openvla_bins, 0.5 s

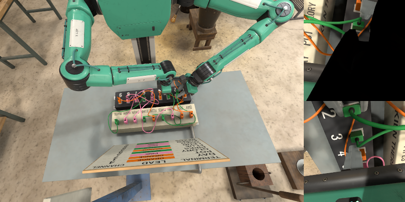R 76 -49 835, 3 44 90, 7 89 -44, 0. L 159 -48 827, -45 44 78, -8 -89 45, 24. Camera 818, -7 -44 -90

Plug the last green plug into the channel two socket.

127 136 149 128 128 126 0 128 128 128 128 128 128 1
